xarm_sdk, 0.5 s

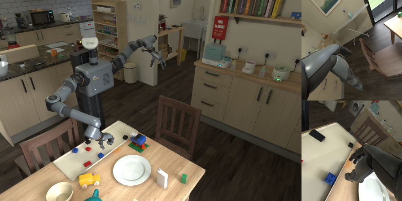R 546 -331 101, 0 1 -100, -4 100 1, 43, tips 17 17 123, 26 76 124, 6 76 124, -13 40 66. L 432 377 433, 1 0 -100, -97 -25 -1, 96, tips 17 13 122, 29 -106 123, 6 -107 125, -18 -107 121. Base. Camera 1450 -943 1106, -54 66 -52, 77 64 0
right.set_servo_cartesian([545.8, -331.2, 100.8, 179.3, 0.0, -177.9])
right.set_gripper_position(381)
right.move_thumb(16.7, 16.7, 123.4)
right.move_index(26.2, 76.1, 124.5)
right.move_middle(5.6, 76.3, 124.2)
right.move_ring(-13.1, 40.0, 66.4)
left.set_servo_cartesian([432.3, 377.4, 432.8, -179.4, 0.0, -75.2])
left.set_gripper_position(850)
left.move_thumb(16.9, 12.6, 122.0)
left.move_index(29.1, -106.0, 123.5)
left.move_middle(5.6, -106.9, 124.6)
left.move_ring(-18.0, -107.0, 121.0)
base.move(0.0, 0.0, 0.0)

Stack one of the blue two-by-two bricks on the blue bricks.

right.set_servo_cartesian([532.3, -376.0, 68.1, 179.8, 0.0, -178.4])
right.set_gripper_position(385)
right.move_thumb(17.1, 16.4, 123.4)
right.move_index(26.0, 76.1, 124.4)
right.move_ring(-13.4, 40.1, 65.7)
left.set_servo_cartesian([432.3, 378.0, 432.4, -179.4, 0.0, -75.2])
